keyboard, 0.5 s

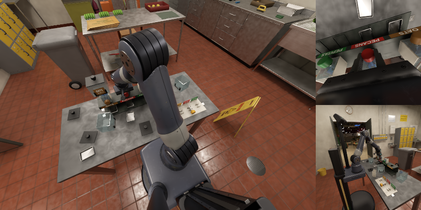R -229 585 487, -14 95 27, -90 0 -43, 34. Base. Head -24 56. Camera 751, 0 83 56, 100 0 0

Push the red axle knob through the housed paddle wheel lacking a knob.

> d5 f8 s11 i8 j3 z13
